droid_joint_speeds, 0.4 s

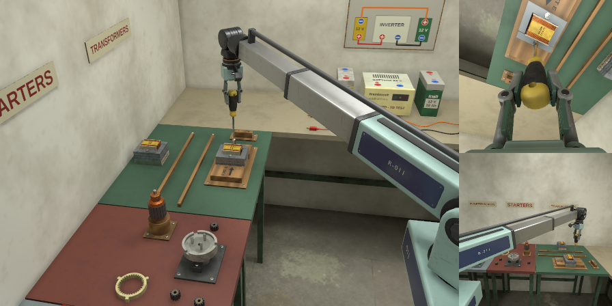R joints 49 97 253 253 0 -97 -166, 679 -723 274, 0 0 -100, 89 45 0, 33. Torso joints 701. Base. Camera 388 666 890, 19 -84 -51, -98 -20 -3

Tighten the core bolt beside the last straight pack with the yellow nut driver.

[0.00, -0.01, 0.000, 0.000, 0.00, 0.01, 0.25, 1.00, 0.000, 0.000, 0.000, 0.000]
